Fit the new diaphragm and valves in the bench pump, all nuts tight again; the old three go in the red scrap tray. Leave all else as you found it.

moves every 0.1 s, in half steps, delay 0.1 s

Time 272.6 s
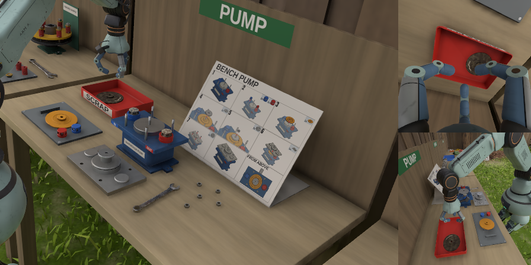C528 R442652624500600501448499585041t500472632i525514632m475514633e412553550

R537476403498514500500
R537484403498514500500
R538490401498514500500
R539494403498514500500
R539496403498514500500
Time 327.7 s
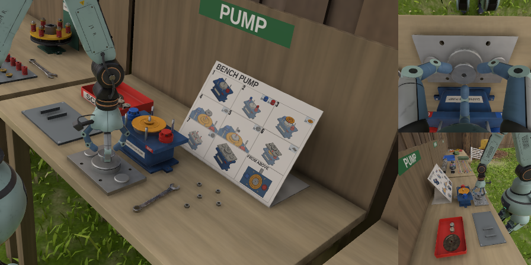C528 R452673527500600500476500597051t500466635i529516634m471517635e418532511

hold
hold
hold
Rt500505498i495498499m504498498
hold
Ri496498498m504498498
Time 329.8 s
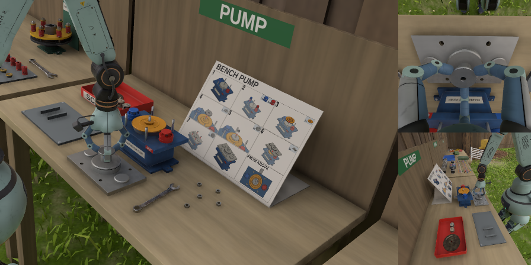C528 R452671527500600500476500597042t500469632i523513632m474515632e415530509

R505430505
R514414512
R523408521
R539418536
R557442552
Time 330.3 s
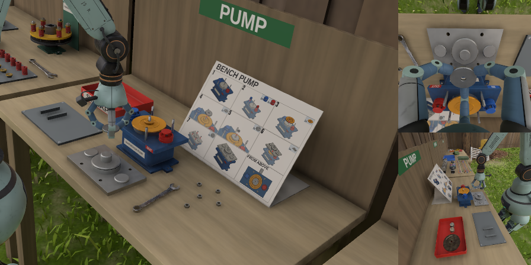C528 R456650531500600500476500597042t500469632i523513632m474515632e402524502

R572466566
R577488571
R573504570
R564518559
R545528543
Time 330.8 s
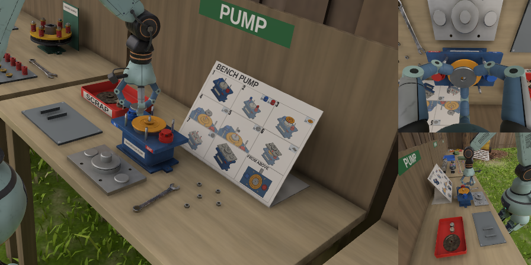C528 R476645550499600499476501597042t500469632i523513632m474515632e416532512

R523534523
R507526507
R500512500
hold
hold
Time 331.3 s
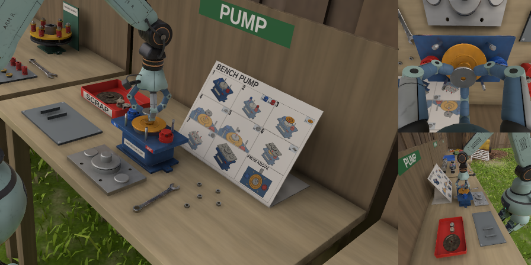C528 R479651553500600500476500597042t500469632i523513632m474515632e421535516

hold
R498506500
R496512500
R498512500
R500510500
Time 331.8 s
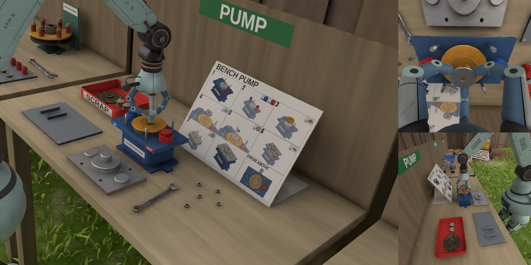C528 R478653553500600500476500597042t500469632i523513632m474515632e421535516

R500512500
R500512500
R500508500
hold
Rt500503499i493497496
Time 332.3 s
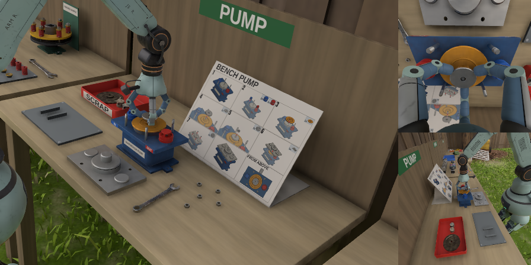C528 R479655553500600500476500597042t500469632i523513632m474515632e422536517

hold
hold
R500506500
R500510500
R500512500i495496498m507497497
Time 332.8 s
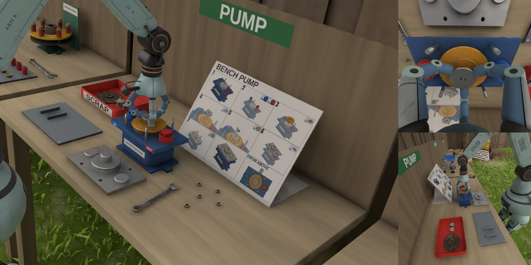C528 R479657553500600500476500597042t500469633i522513631m473515632e423537517

R500512500
hold
hold
hold
Rt500502500i497498499m503498499
Rt500500499i499500500m500499500
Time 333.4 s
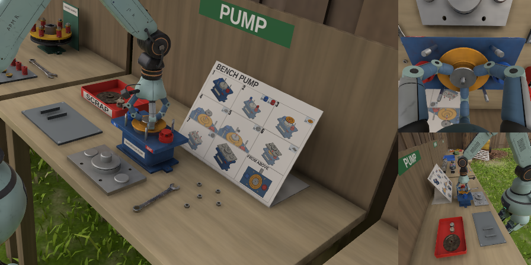C528 R479658553500600500476500597042t500469633i523513632m474515632e424537518

Rt500498503i502501500m498501502
Rt500497504i503502500m497502503
hold
hold
Rt500497502
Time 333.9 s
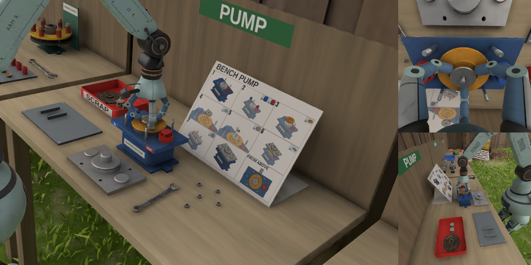C528 R478657553500600500476500597049t500466635i526515632m470517635e423537518

Rt500496501
hold
Rt500497499
Rt500499498
hold
Rt500502500
Rt500502500
Rt500502501m500500501
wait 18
Rm500500501
hold
hold
Rt500500501
hold
hold
Rm500500501
Rt500499500
Rt500499499
hold
Rt500500499
R498496500
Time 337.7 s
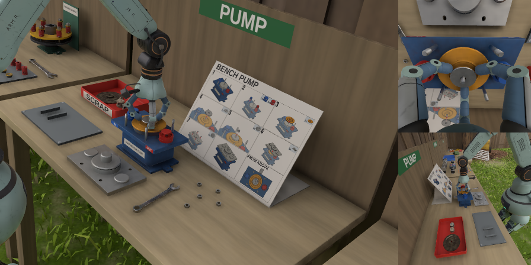C528 R479657553500600500476500597049t500467634i526515632m471517635e423537517

R498480500
R503466496i503502503
R511456489500498500500i504502503
R529460470500496500500t500499501
R550472450500494500500
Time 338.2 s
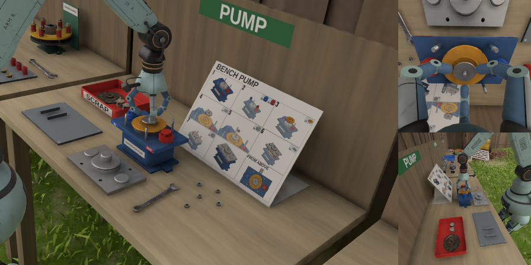C528 R480650551500600500475500597051t500467634i529516635m471517636e421534514

R568486433500494500500i501501501
R575496424
R579502422498496500500t500499501
R577506422498494500500
R577510424500494498500
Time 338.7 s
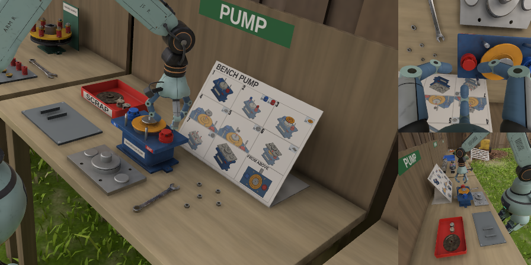C528 R502648531499600500470500595053t500466636i530517636m471517636e431539508

R577514422500494498500
R575520422
R575526424498496498500
R574536429498494498500
R568548433500494498500
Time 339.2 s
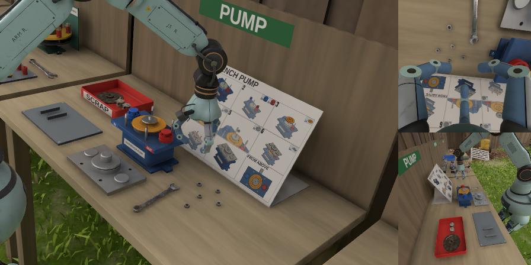C528 R521653512499600500466500594053t500465636i530517636m471517636e447550501

R559562440500496498500
R549576452500496498500
R534578468500494498500
R518570484500494498500
R507548495
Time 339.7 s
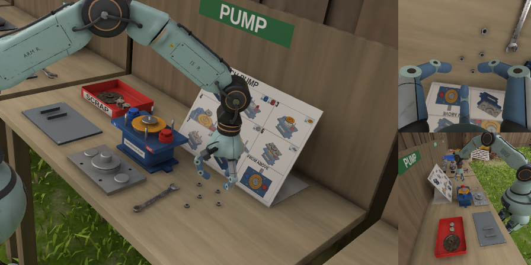C528 R534671499499600500461499592053t500465636i530517636m471517636e459565497

hold
R500504500
R498500500
hold
R500504500t500512497i490494497m509495497
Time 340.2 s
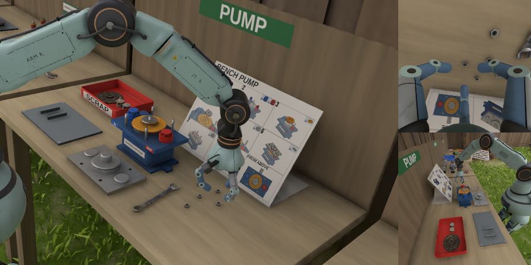C528 R534675499500600500460500592053t500465636i530517636m471517636e460566497

R500510500
R500516500i491495497m508495497
R500520500i494497498m506497498
R500522500t500501499
R500522500500498500500t500502500i498499500
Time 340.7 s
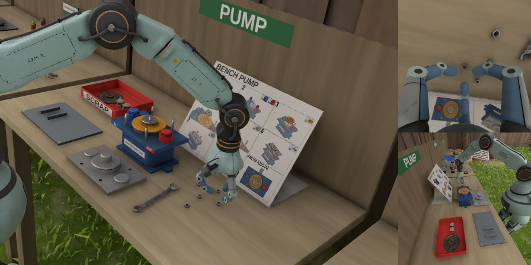C528 R534680499500600500460500592029t500477633i519511632m481511633e461568497

R498522500t500502500
R498522500
R500520500
R500518500
R500518500
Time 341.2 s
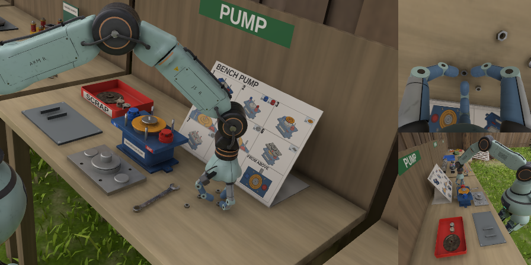C528 R534685499500600500459500591026t500479633i518511633m482511632e463571497

R498516500
R500512500
hold
hold
Rt500504500i496498500m504498500
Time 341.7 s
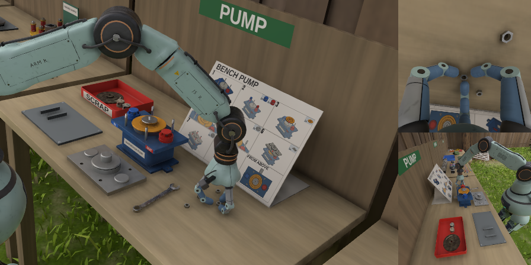C528 R534687499500600500460500591026t500479632i518511632m482511632e464572497

hold
Rm504498500
Rt500503501i497498501m504498501
Rt500503501i497498501m503498501
Rt500503501i497498501m504498501
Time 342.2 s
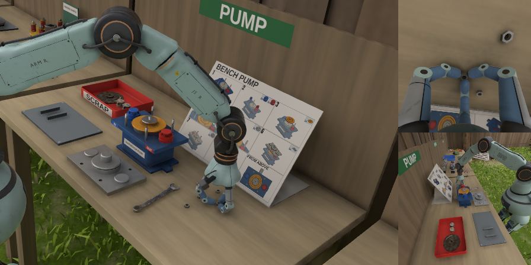C528 R534687499500600500460500591013t500485632i513508632m488508632e464572497

Rt500504500i496498500m504497500
Rt500504500i496498500m504497500
Rt500500499i499500500m501499500
Rt500502498i496497497m504497497
Rt500505496i492495494m508495494
Rt500507495i490494492m510494492
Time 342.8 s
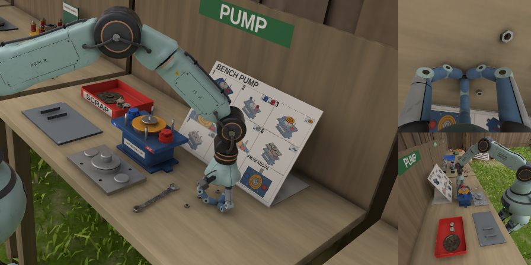C528 R534687499500600500459500591008t500487632i510506631m490506632e464573497

Ri491495494
hold
hold
R500496500
R500488500500498500500
R500474500500486500500
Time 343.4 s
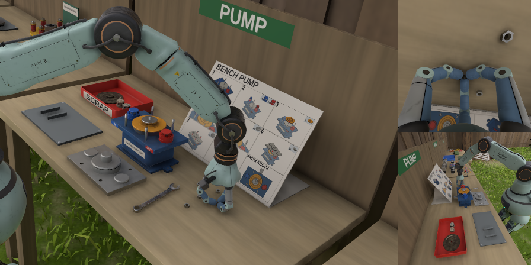C528 R534687499500600500459500591008t500487631i510506632m490506631e463572497

R496462500498474500500
R495444505498466500500
R491428509500464500500
R482416518500462502500
R471410528500462502500
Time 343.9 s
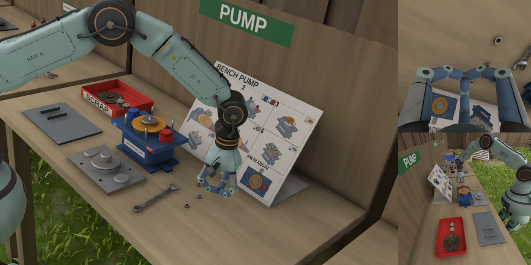C528 R532672501500600500436500577008t500487631i510506632m490506631e457562498

R462412539500462500500
R453422546500462500500
R446434555500462502500
R439446562500462502500
R434456566498462502500
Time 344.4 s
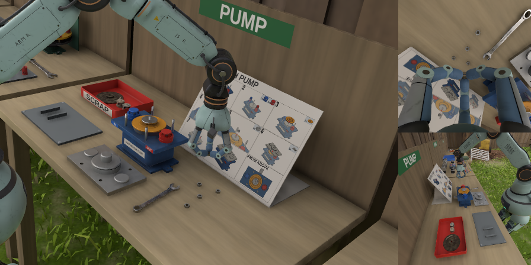C528 R520651513500600500413500549008t500487631i510506632m490506631e442546503

R432466569500462500500
R428476573500462500500
R428482573500462502500
R428488573500462502500
R428492573500462502500
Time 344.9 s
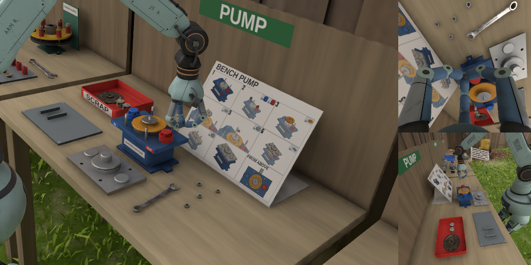C528 R501644532501600500401501515008t500487631i510506632m490506631e427536509

R426496573500462502500
R430502571500464502500
R437514564500462502500
R450524552502462500500
R470530532502468500500
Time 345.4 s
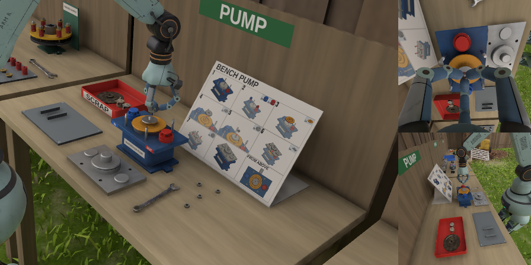C528 R481646551501600500403500476008t500487631i510506632m490506631e419533514

R488530514500474502500
R496520502500486502500
hold
hold
hold
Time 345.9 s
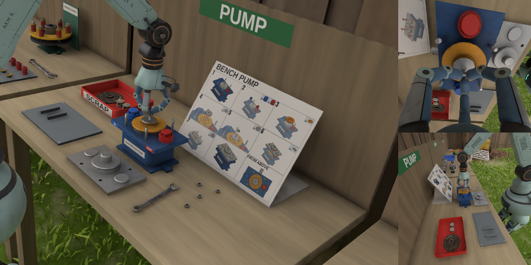C528 R479650553500600500407500464008t500487631i510506632m490506631e420534515

R502508500t500505497m508496494
R502516500500498500500t500505498i493496495m507496496
R502516502t500504498i494496495m506497496
R502510504i494497496m506497497
R500504502t500503498i495497496m505497497
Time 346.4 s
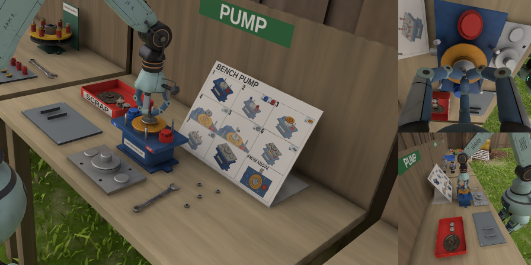C528 R479653553500600500407500464008t500487632i510506631m490506632e422536516

R498502500
R496502500m505498497
R496502498i496497497
Rt500503498m504498497
R498502496i496498497m503498498
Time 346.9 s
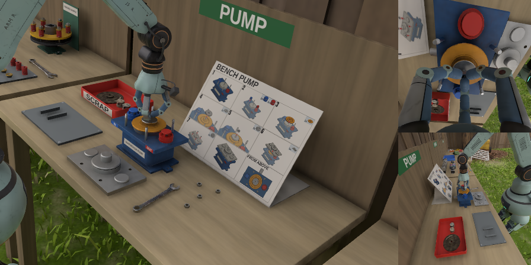C528 R479653553500600500407500464008t500486632i510505631m491506632e421535516

R500502496
R502502496
R502502498i498499499
Ri497498498m503498497
R502502500
R502504502
R500504500
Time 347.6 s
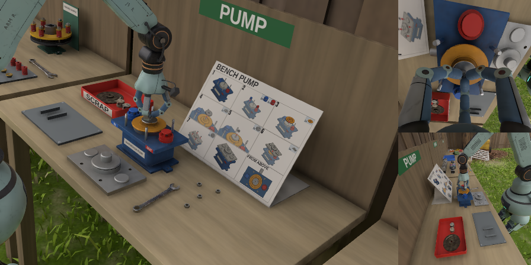C528 R479653553500600500407500464008t500487632i510506631m491506631e422536516

R498504500
R498500500
R498496498
R498490498
R500484500
R500488500t500504498i497499499m503498499
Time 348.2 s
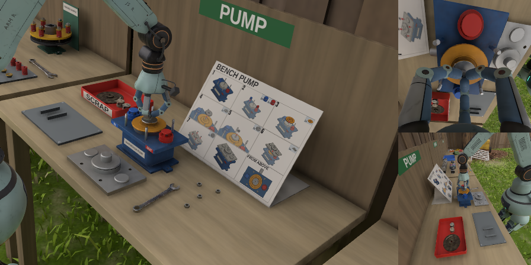C528 R479651553500600500407500464003t500489631i508504630m493504629e421535516

hold
Rt500502502i499500503m500500503
Rt500502502i498500503m501500503
Rt500503502i498499502m502499503
Rt500493500i507504500m493504501
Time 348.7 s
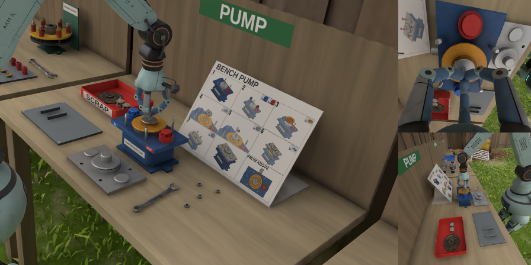C528 R479651553500600500407500464001t500491633i507504633m493504633e421535516

Rt500492500m492505500
hold
Rt500497500
hold
hold
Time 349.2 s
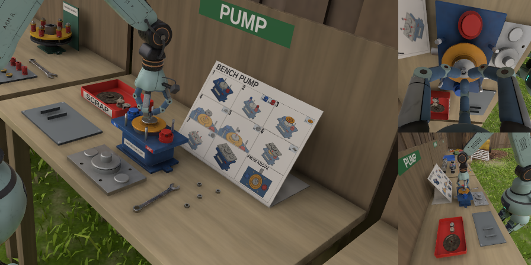C528 R479651553500600500407500464018t500483633i514508632m485509633e421535516

hold
R500506500
R500512500
R500514500
R500512500
R500508500
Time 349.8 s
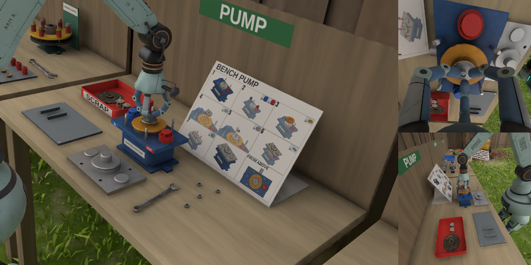C528 R479653553500600500407500464018t500483633i514508632m485509633e422536516

hold
hold
hold
R500500500500508500500t500505500i496498500m505497500
R500500500500518500500
R500500500500526500500t500503500i496498500
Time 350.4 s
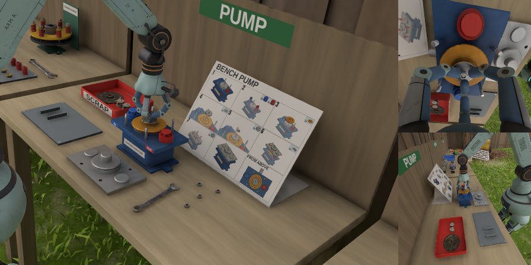C528 R479654553500600500405500468014t500485633i513507632m487508633e422536516

R500500500500538500500t500499499i496498500m505497499
R498500500502566500500t500501499i499500500m501499499
R500500500502594500500t500504498i497498497m504498497
R500500500500606500500t500506497i496498496m504498496
R500500500500608500500
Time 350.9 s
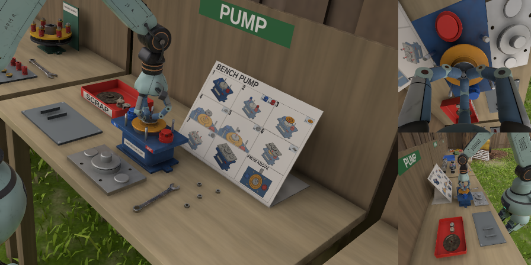C528 R479654553500600500404500527010t500486633i510506632m490506633e422536516

R500500498500608500500t500504498m504497497
R498500498502610500500
R498500498502608500500i497498498
R498500498502608502500
R498500498500610502500
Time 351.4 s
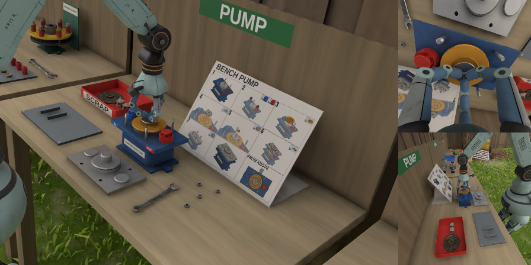C528 R479654553500600500481500598009t500487633i510506631m489506633e422536516

R498500498500610500500
R498500498500608500500
R498500498502608500500
R498500498502608500500
R498500498502608500500
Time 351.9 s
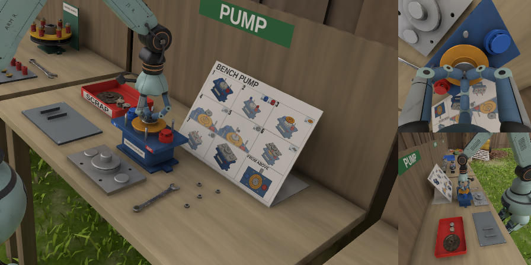C528 R479654553500600500566500575009t500487632i510506632m489507633e422536516

R498500498500610502500m505495496
R498500498500608502500t500502499
R498502498502608500500
R496502498502610500500m505495496
R496500498500608500500
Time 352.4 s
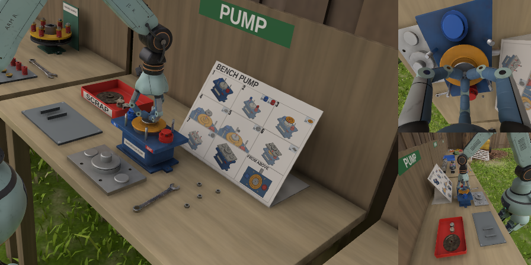C528 R479654553500600500596500472009t500488632i511507632m490507633e422536516

R498500500500608500500
R498502500502608500500
R498502500502610500500i495497497
R498500500500610500500
R498500500500608500500
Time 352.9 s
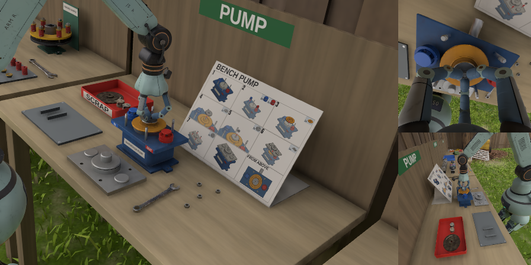C528 R479654553500600500537500407009t500487632i511506632m491506632e422536516

R498502500502608500500
R498502500502608500500
R498500500500608502500
R498500500500602502500
R498502500500564500500i495499497m503498497
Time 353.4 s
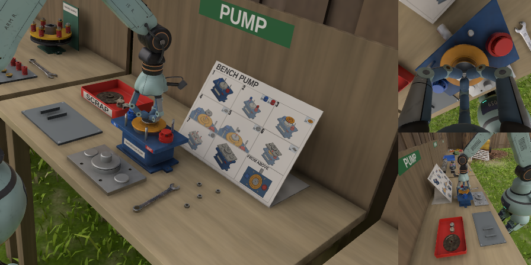C528 R479654553500600500434500425008t500487633i511505632m490505632e422536516

R500502500500522500500
R500502500500504500500
hold
R498500500500498500500t500502499i497499499m503499499
R498500500500492500500t500501500i499500500m501499500
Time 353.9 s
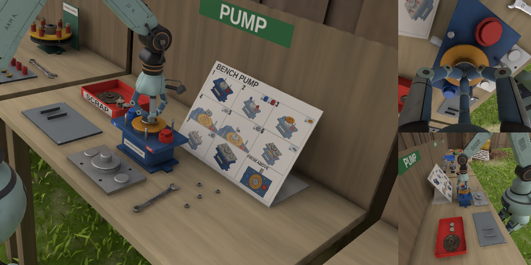C528 R479654553500600500427500432009t500487633i511506632m490505631e422536516

R498500500500480500500t500499500i501500500m499501500
R498502500500444500500t500497500i503502500m497502500
R500502500500408500500t500497500
R500500500500392498500
R500500500500388498500
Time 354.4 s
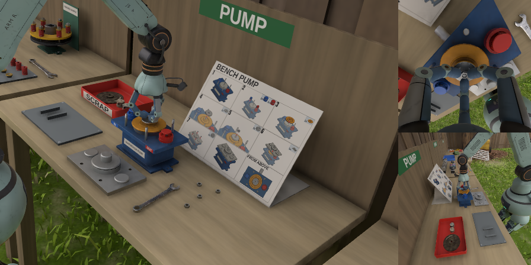C528 R479654553500600500469500405015t500483633i513508632m488507632e422536516

R500500500498388500500m499500500
R500500500498388500500
R500500500500388500500
R500500500500388500500
R500500500500390500500
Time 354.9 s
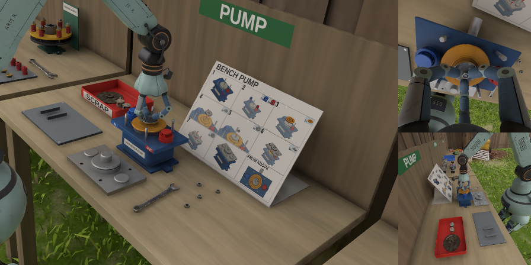C528 R479654553500600500574500433016t500483633i514508632m487507632e422536516

R500500500500388500500i500499499
R500500500498388500500
R500500500498386498500m499501500
R500500500500388500500i500500501
R500500500500388500500
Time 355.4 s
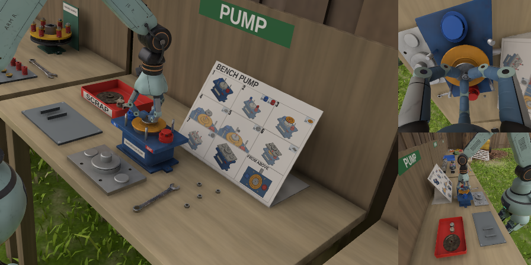C528 R479654553500600500595500531017t500483633i514508632m486507632e422536516

R500500500500388500500
R500500500498388500500
R500500500498388500500
R500500500500390500500
R500500500500388500500
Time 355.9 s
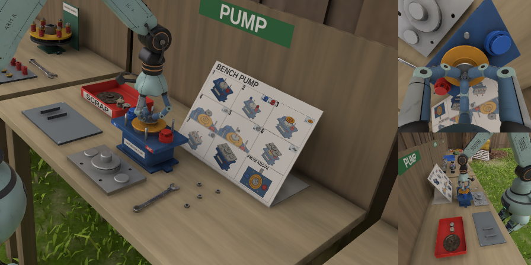C528 R479654553500600500520500598017t500483633i514508633m485508632e422536516

R500500500500390498500
R500500500498388498500
R500500500498386500500
R500500500498388500500i500501500m500500501
R500500500500388500500
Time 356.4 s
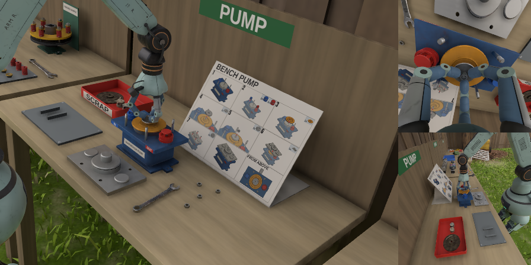C528 R479654553500600500425500567017t500483633i514508633m486508632e422536516

R500500500500390500500
R500500500500394500500
R500502500500418500500
R500502500500448498500
R500502500500474498500
